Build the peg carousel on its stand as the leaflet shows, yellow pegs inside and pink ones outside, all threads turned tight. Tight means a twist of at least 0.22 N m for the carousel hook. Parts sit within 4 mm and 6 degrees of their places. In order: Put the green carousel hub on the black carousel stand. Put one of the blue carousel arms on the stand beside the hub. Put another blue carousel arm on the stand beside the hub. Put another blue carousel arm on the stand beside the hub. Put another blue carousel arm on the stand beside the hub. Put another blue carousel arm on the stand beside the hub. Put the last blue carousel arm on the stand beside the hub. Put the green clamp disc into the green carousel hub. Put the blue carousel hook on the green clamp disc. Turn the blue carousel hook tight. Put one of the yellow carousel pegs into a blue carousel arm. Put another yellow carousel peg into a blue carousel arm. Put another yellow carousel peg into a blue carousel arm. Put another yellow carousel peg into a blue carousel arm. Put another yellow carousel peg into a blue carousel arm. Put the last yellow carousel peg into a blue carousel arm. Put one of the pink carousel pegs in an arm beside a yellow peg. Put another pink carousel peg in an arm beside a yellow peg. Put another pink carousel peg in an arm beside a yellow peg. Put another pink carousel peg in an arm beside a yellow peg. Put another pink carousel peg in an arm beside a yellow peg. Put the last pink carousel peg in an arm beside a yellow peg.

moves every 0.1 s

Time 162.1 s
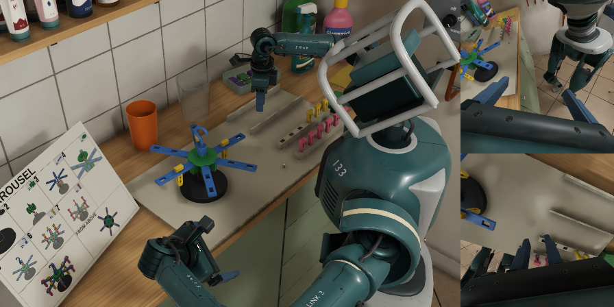C539 R523734592500600499508501600029e594692602 L493729446553560561548538421110e511685355

R551511530500466500500
R550513529500466500500
R549515529500467499500e548501485
R549516529500467499500e544503483
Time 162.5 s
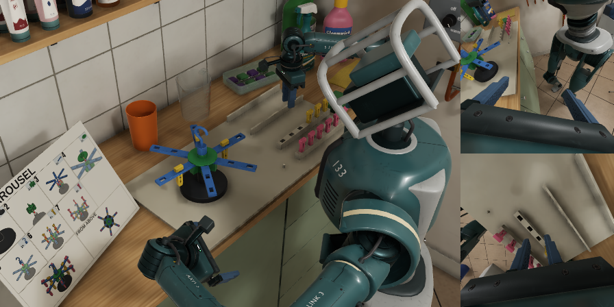C539 R545740605500600499458501591029e618692596 L493729446553560561548538421110e511685355

R548517528500467500500
R544518526500470500500
R531520518500479499500
R516519510501489500500
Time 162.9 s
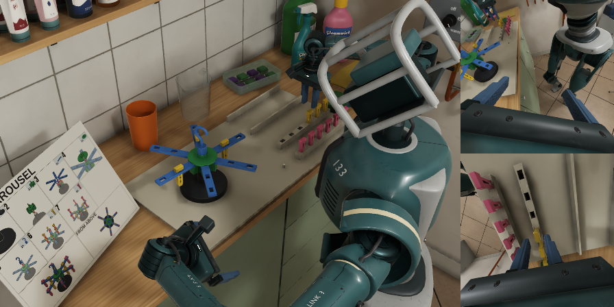C539 R561749614500600499427500569029e632691589 L493729446553560561548538421110e511685355

R507512504501495500500
hold
R500500500
hold
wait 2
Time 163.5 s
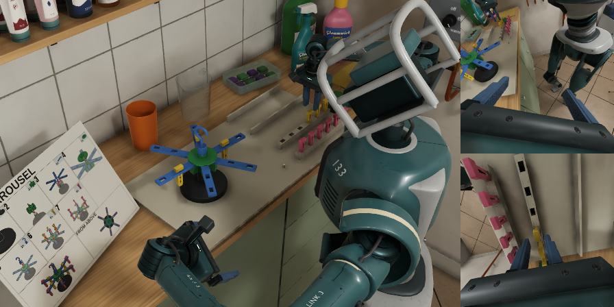C539 R563751615500600500426500567029e633691588 L493729446553560561548538421110e511685355

R499506499500501500500
R499513499500502500500
R499515499
R500513500
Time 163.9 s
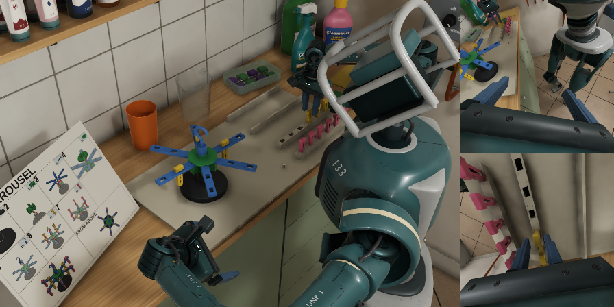C539 R562756615500600500427500568029e633691588 L493729446553560561548538421110e511685355

hold
R500502500
hold
R500500500500500500471
hold
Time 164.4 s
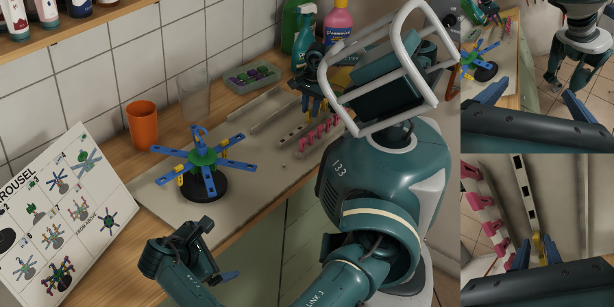C539 R562757615500600500427500568024e632691588 L493729446553560561548538421110e511685355

hold
hold
hold
hold
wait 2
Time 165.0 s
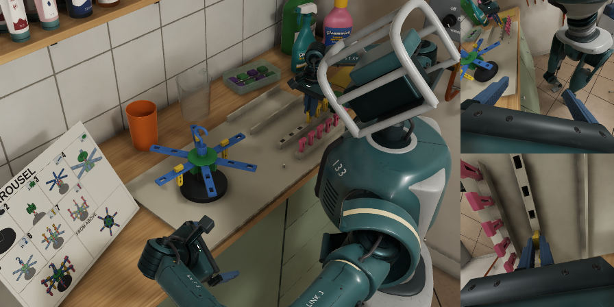C539 R562757615500600500427500568011e633691588 L493729446553560561548538421110e511685355

R500489500e502505499
R499476498500499500500
R491469489500496500500
R482468478500493500500
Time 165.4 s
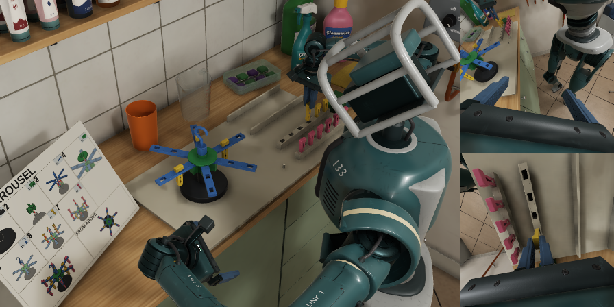C539 R560746611500600500424500565011e633691588 L493729446553560561548538421110e511685355

R474470468499490500500
R470473462499488500500
R468475460500488500500
R468476458500488500500
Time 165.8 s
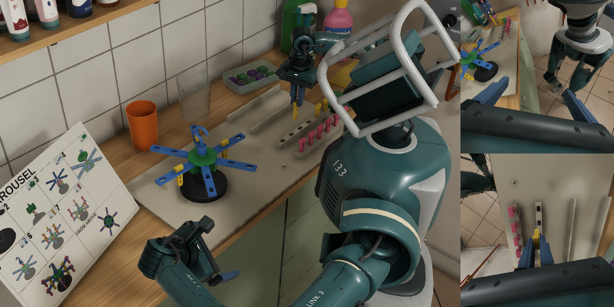C539 R547734595500600501414499551011e624691594 L493729446553560561548538421110e511685355

R468477458499487500500
R467478458499487500500
R466482457499486500500
R465486456500486500500
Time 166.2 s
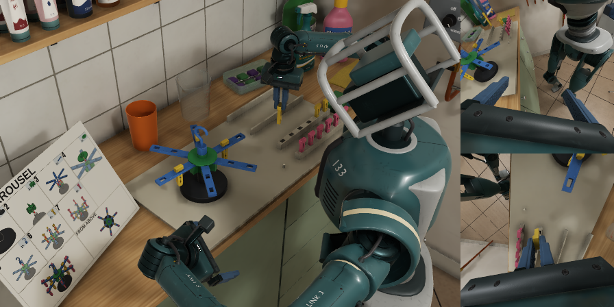C539 R532725575500600500405500532011e604691601 L493729446553560561548538421110e511685355

R465490455500486500500e443496505
R464494455499486500500e442493501
R464498455499486501500
R465501455500486501500
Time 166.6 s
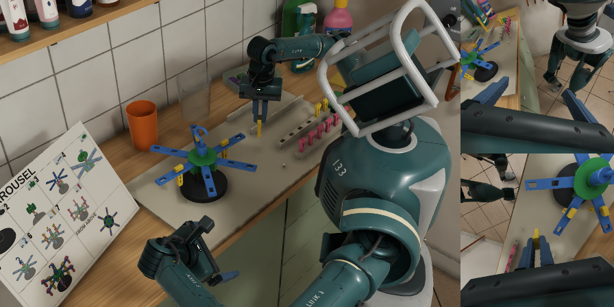C539 R517723555500600500401500510011e577689601 L493729446553560561548538421110e511685355

R465500455500486501500
R465500454499486500500
R464500455499486500500e446494475
R463500457500486501500
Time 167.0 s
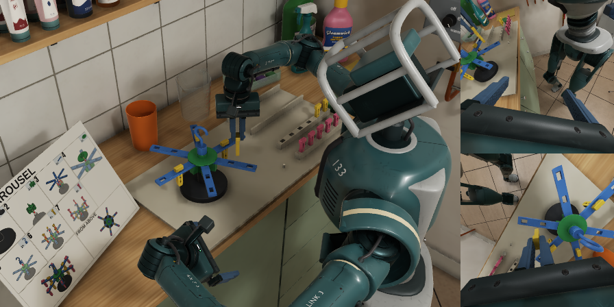C539 R501723535500600500401500489011e551688592 L493729446553560561548538421110e511685355

R460500461500486501500e456491470
R460502467499487501500e464487470
R468507478499491501500
R480511490500495501500
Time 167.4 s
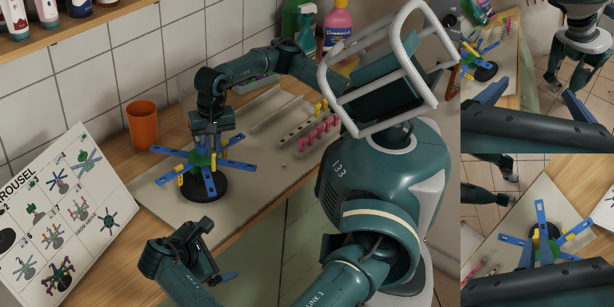C539 R486725522500600500404500472011e535684580 L493729446553560561548538421110e511685355

R491509497500497501500
hold
hold
hold
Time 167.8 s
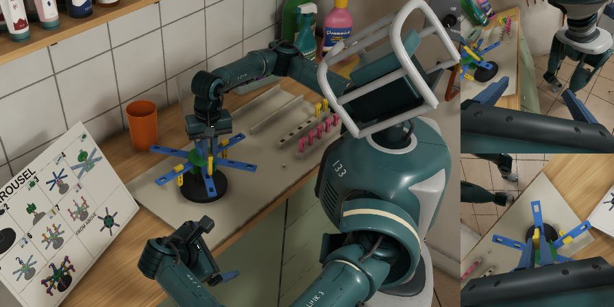C539 R485727521499600500404499470011e533685579 L493729446553560561548538421110e511685355

R497500500501505499500
R494500499502508498500
R495500498501505499500
R498500499500502500500
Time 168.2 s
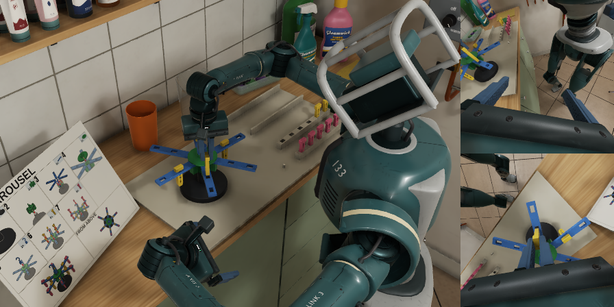C539 R483727521501600501402501478011e532684577 L493729446553560561548538421110e511685355

hold
hold
R500501500501500500500
R500502500
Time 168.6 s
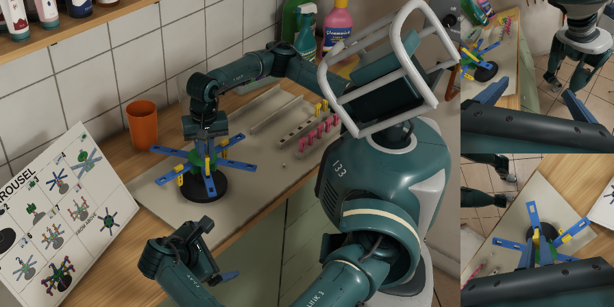C539 R483727521501600502402501478011e532685577 L493729446553560561548538421110e511685355

R501505500501500500500
R501507500
R500509500
R500510500
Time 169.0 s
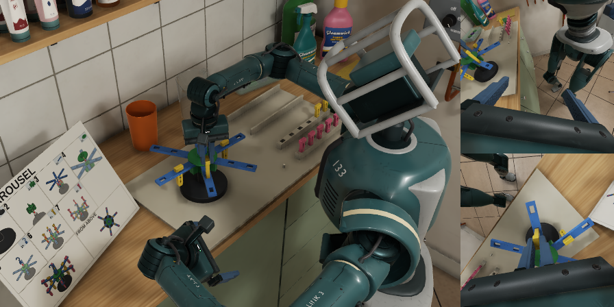C539 R483730521501600503402502478011e531686577 L493729446553560561548538421110e511685355

R500507500
hold
hold
hold
R501507501500498500500
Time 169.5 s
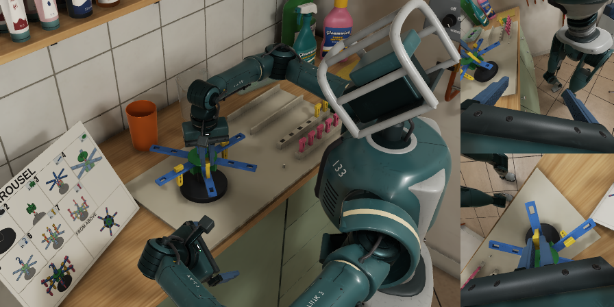C539 R483732521501600502402502478011e531687577 L493729446553560561548538421110e511685355

R502513501500497500500
R503516501500496500500
R503516501500496500500
R503515501500496500500
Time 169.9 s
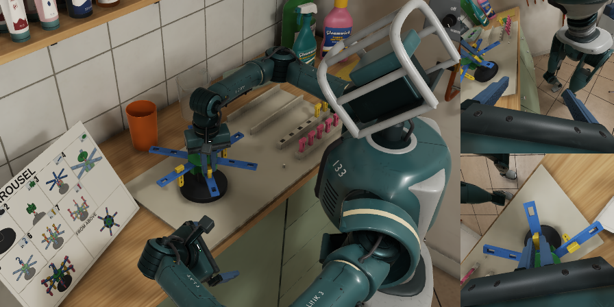C539 R484738521501600503404501473011e532690578 L493729446553560561548538421110e511685355

R502512501500497500500
R502509500
R501506500
hold
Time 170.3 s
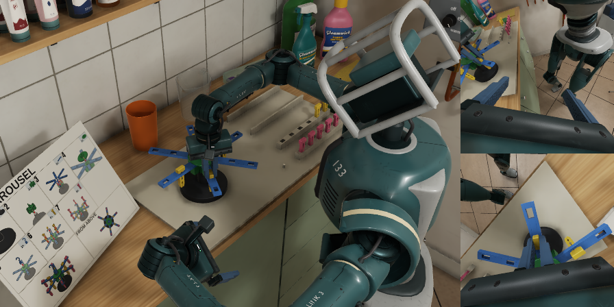C539 R485742521501600502405501470011e533692579 L493729446553560561548538421110e511685355

hold
hold
R500500501500500500518
hold
hold
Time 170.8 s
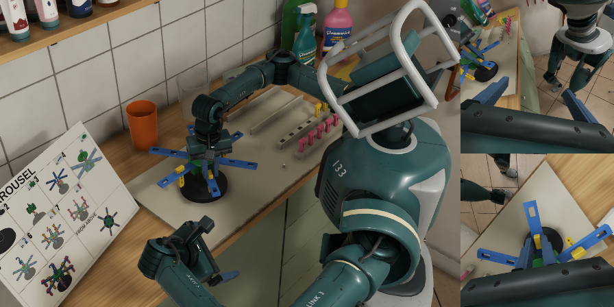C539 R485742522501600502405501470021e533692579 L493729446553560561548538421110e511685355

hold
hold
hold
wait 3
R500488500
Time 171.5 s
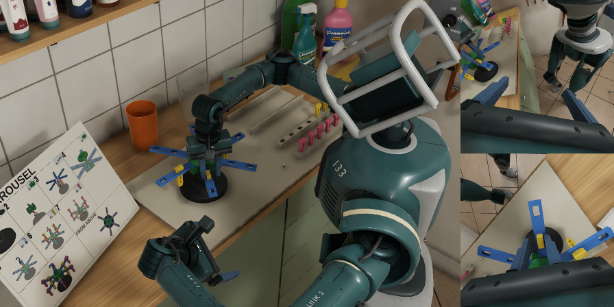C539 R485742522501600502405502470029e533692579 L493729446553560561548538421110e511685355

R504476502500501500500
R519476511500505500500
R534483523500509500500
R541491535500512500500
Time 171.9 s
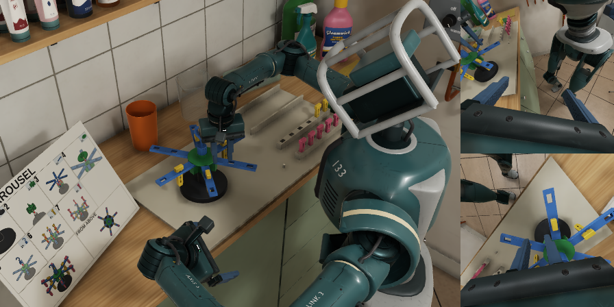C539 R493733527500600502403501477029e540688585 L493729446553560561548538421110e511685355

R541497542499513500500
R540500545499513499500e557500531
R539501546500514499500
R538500547500514499500
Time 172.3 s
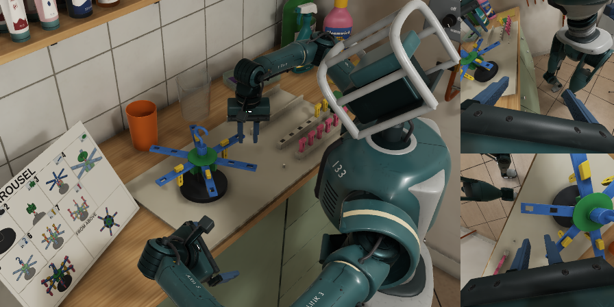C539 R513732549501600501400501501029e564689598 L493729446553560561548538421110e511685355

R538500549500513500500
R538501548500513500500
R538502548500514499500
R538504548500514499500
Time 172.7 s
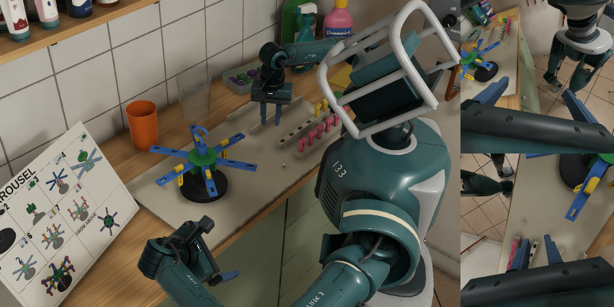C539 R529733571501600500402501521029e593692602 L493729446553560561548538421110e511685355

R538506547500513500500
R538508547500513500500
R537510547500513499500
R536512546501513499500
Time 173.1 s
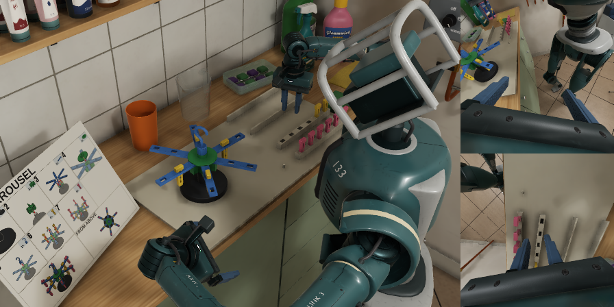C539 R545737592501600500409501540029e618693596 L493729446553560561548538421110e511685355

R537513546501513500500e537502482 Le500500499
R537513546500513500500e531503483
R536513546500513500500e524502485
R536515545500513500500
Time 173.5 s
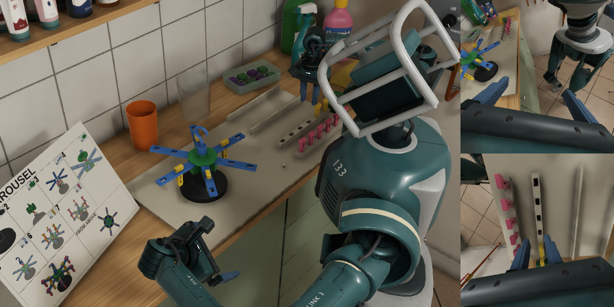C539 R561743612500600499418501558029e632694589 L493729446553560561548538421110e511686355

R532515542501512500500
R523518530501509500500
R512519515
R505512506501501500500
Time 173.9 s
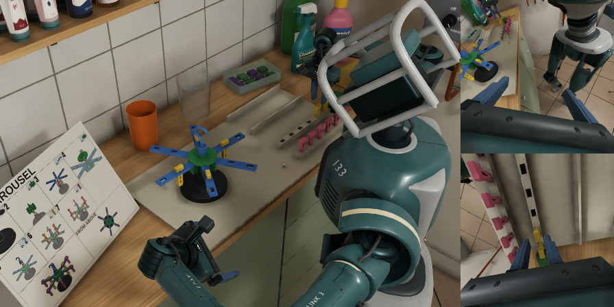C539 R570751623500600499425500566029e636693586 L493729446553560561548538421110e511686355

hold
hold
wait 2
R499500500
hold
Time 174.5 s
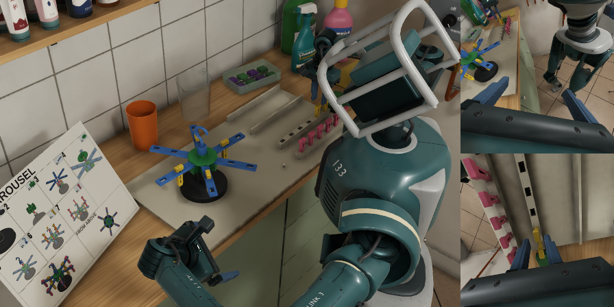C539 R570751624500600500425500566029e636693586 L493729446553560561548538421110e511686355

hold
hold
R500506499
R500512499e500503499
R500514500e498504501
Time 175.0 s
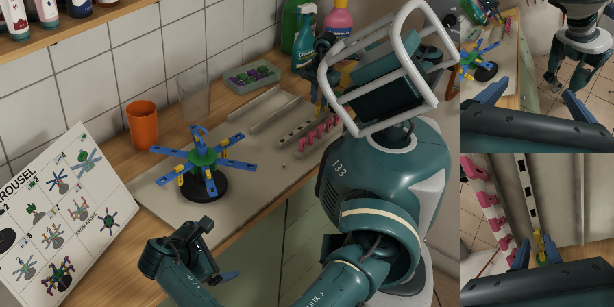C539 R570753623500600500425500566029e636694586 L493729446553560561548538421110e511686355

R500513500
R501508500
hold
R500500500
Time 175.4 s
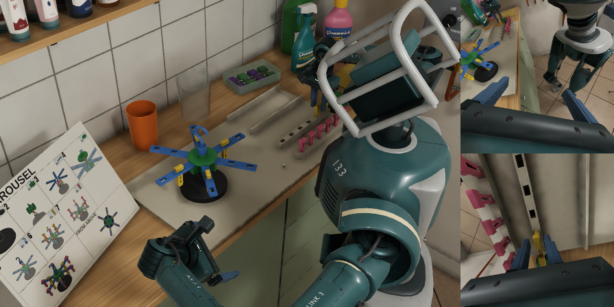C539 R570757623500600500425500566029e636694586 L493729446553560561548538421110e511686355

R500500500500500500471
hold
hold
hold
